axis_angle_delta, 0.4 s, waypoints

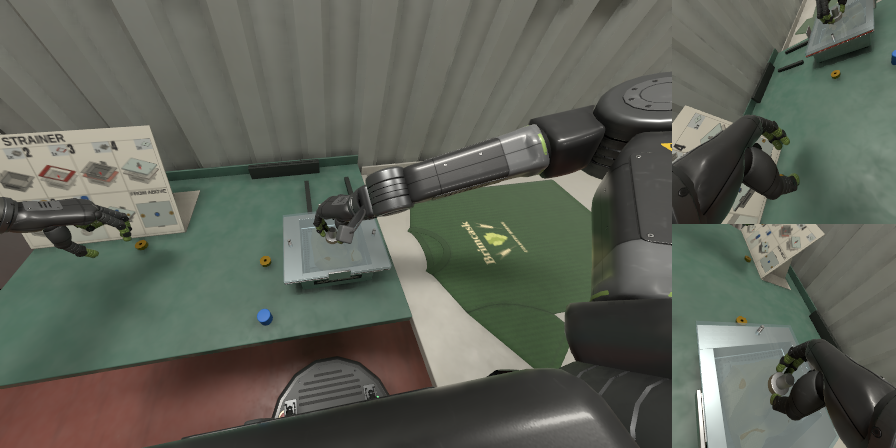R 409 -56 104, 2 2 -100, 71 70 3, 32, tips 14 23 124, 25 69 125, 7 69 126, -10 43 56, -22 42 51. L 426 432 149, 2 1 -100, -65 76 0, 46, tips 15 -17 124, 24 -77 125, 6 -77 125, -10 -40 66, -21 -39 60. Base. Head -9 49. Camera 77 -10 553, 63 -10 -77, -16 -99 0

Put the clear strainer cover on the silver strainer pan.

right position: 0.0 0.1 2.9; rotation: 0.23 0.88 0.41 0.1; gripper: 4.8; thumb: 0.1 -0.7 0.0; index: -0.1 0.9 0.0; middle: 0.0 1.1 -0.1; ring: 0.0 -0.2 0.7; little: 0.1 -0.3 0.4
left position: 6.1 3.3 -1.4; rotation: 0.21 -0.26 -0.94 7.5; thumb: 0.0 0.0 0.0; index: 0.0 0.1 0.0; middle: 0.0 0.0 0.0; ring: 0.0 0.0 0.0; little: 0.0 0.0 -0.1
base: 0.0 0.0 0.0
head: -0.7 -0.2
